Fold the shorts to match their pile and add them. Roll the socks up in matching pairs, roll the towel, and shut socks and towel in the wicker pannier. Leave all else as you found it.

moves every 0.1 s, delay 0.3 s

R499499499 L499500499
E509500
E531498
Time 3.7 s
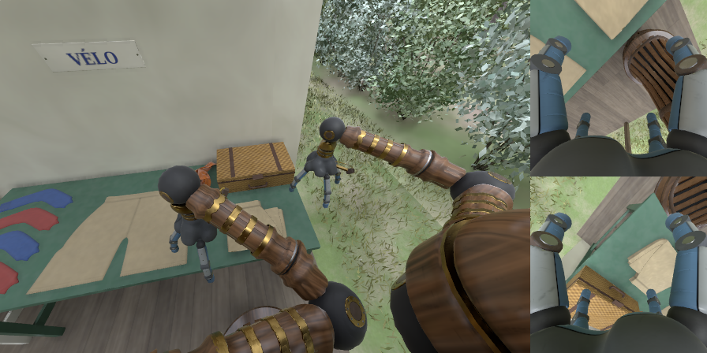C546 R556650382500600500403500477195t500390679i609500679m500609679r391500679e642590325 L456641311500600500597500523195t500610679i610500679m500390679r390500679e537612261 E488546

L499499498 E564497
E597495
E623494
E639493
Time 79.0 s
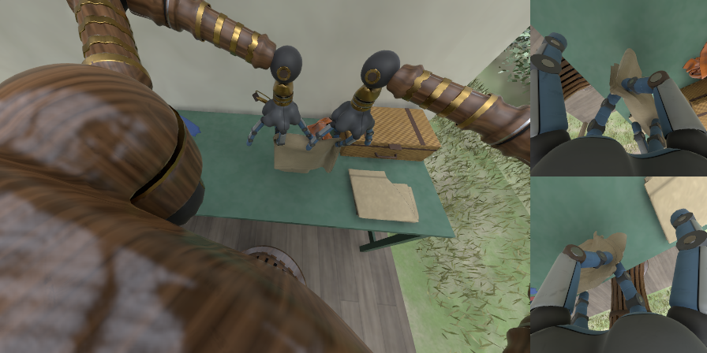C560 R571633362500600500512500401003t500472676i616500677m500495675r384500677e637563284 L514633367500600499488501599005t500521674i616500677m500496672r372500672e413527374 E537560

B525438499
B525435499
B525434499
B526434499
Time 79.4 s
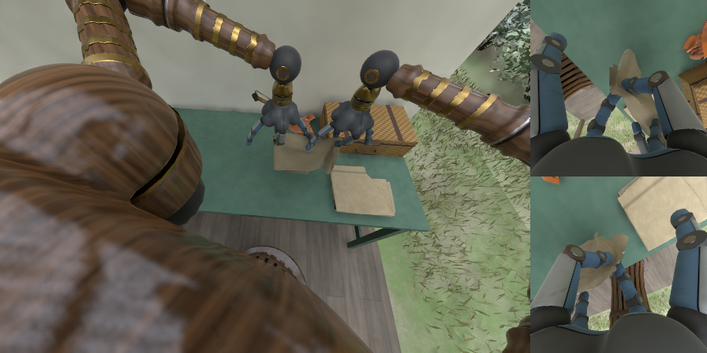C560 R571633363500600500512500401003t500472676i616500677m500495675r384500677e636563285 L513633367500600499488501599005t500521674i616500677m500496672r372500672e412527374 E537560

B525436499
B524438499
B523441499
B522445500
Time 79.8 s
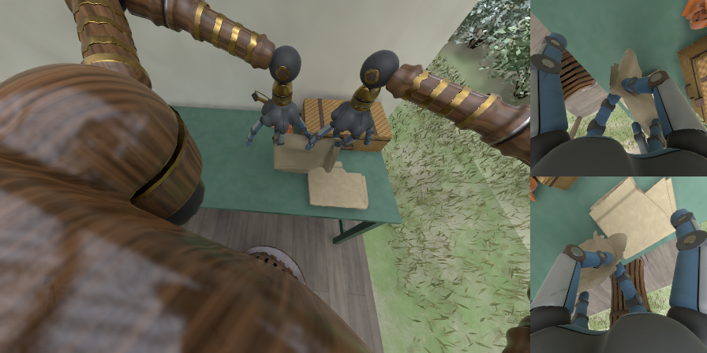C560 R571633363500600500512500401003t500472676i616500677m500495675r384500677e639563284 L513633367500600499488501599005t500521674i616500677m500496672r372500672e415527373 E537560

B520450500
B518456499
B515462499
B512469499
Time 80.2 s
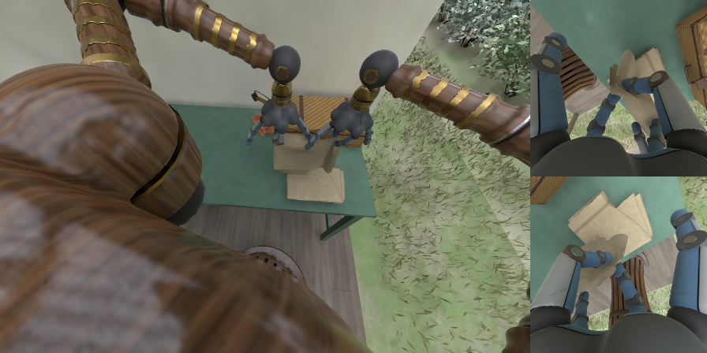C560 R570633363500600500512500401003t500472676i616500677m500495675r384500677e636563285 L512633367500600499488501599005t500521674i616500677m500496672r372500672e411527374 E537560

B509476500
B506484500
B503492500
hold
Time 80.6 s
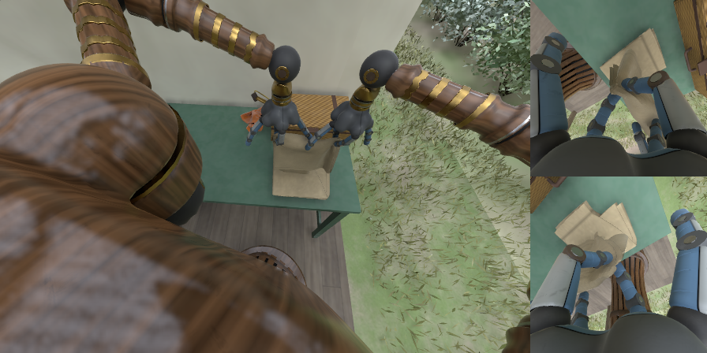C560 R570633363500600500512500401003t500472676i616500677m500495675r384500677e637563285 L512633367500600500488500599005t500521674i616500677m500496672r372500672e412527374 E537560

hold
hold
hold
hold
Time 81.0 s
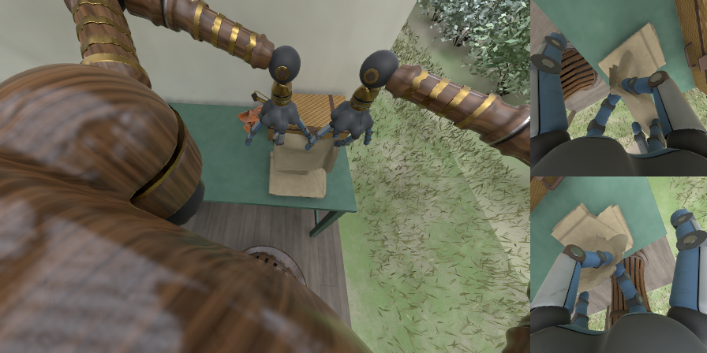C560 R570633363500600500512500401003t500472676i616500677m500495675r384500677e638563284 L512633367500600500488500599005t500521674i616500677m500496672r372500672e414527373 E537560

hold
hold
hold
hold
